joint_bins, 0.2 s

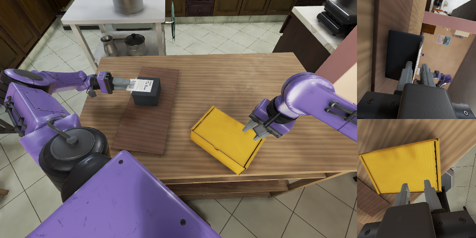R joints 101 22 83 98 -51 -91 103, 456 27 992, 0 17 -98, -2 -98 -17, 32. L joints 74 92 56 60 57 -105 -8, 383 584 907, 66 -74 -14, 10 -10 99, 20. Torso joints 749. Base. Head 40 56. Camera 105 45 1453, 43 36 -83, 64 -77 0

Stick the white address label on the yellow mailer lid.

128 128 128 128 128 128 128 87 128 128 128 129 127 129 128 53 128 128 128 128 128 128
